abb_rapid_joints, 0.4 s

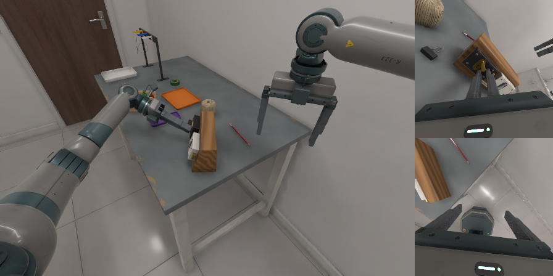R joints 103 18 -88 92 -78 95 -105, 602 -25 1043, 0 0 -100, 0 -100 0, 128. L joints 46 43 -24 66 109 -88 -13, 695 323 900, 14 -88 -46, -41 -48 78, 14. Torso joints 660. Camera 136 32 1394, 71 26 -66, 35 -94 0
T_ROB_R: MoveAbsJ [102.7,18.0,-88.5,92.0,-77.9,94.9,-105.3], vmax, fine, tool0;
T_ROB_R: g_MoveTo 128.0;
T_ROB_L: MoveAbsJ [45.8,43.1,-24.1,66.4,109.4,-88.1,-13.5], vmax, fine, tool0;
T_ROB_L: g_MoveTo 13.7;
Set_torso [660.3];

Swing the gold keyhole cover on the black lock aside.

T_ROB_L: MoveAbsJ [45.9,43.1,-24.2,66.2,109.5,-88.2,-13.1], vmax, fine, tool0;
T_ROB_L: g_MoveTo 19.7;
